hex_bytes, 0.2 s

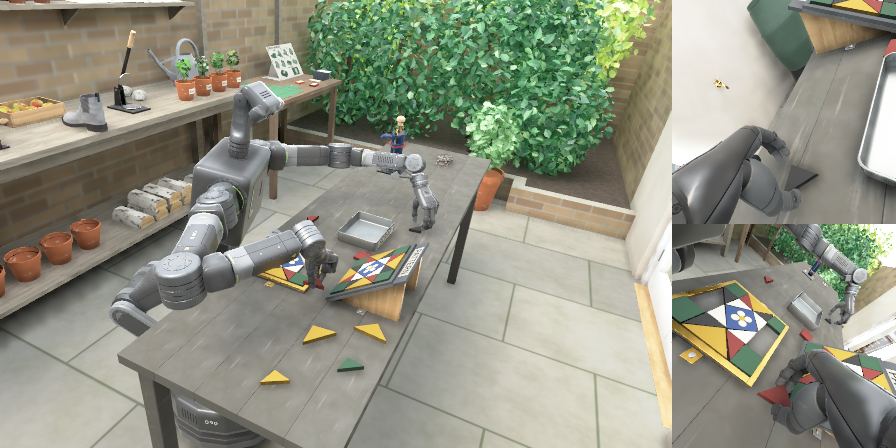R -2 755 1030, 0 100 -1, 38 0 93, 22, tips 14 28 124, 24 65 125, 6 64 125, -10 43 56, -22 42 51. L 375 785 1472, -1 100 0, -46 0 89, 48, tips 15 -15 125, 24 -78 126, 7 -78 125, -10 -40 66, -21 -39 60. Base. Camera 823, 4 48 87, 100 -7 0

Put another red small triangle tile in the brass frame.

905AC18077A98054A9ED98008008008008008008008008008008008008008008007F88067FE8008008007F6800800800800800800800800800800800800800800800800800800
